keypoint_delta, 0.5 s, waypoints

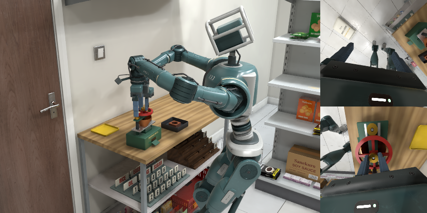R -95 691 1799, 0 100 0, -94 0 35, 26. L -97 550 1419, 0 100 0, 12 0 99, 110. Base. Camera 904, 0 35 93, 100 0 0

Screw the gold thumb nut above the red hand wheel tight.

R499500501459500496541500504 L500500500 B500500500
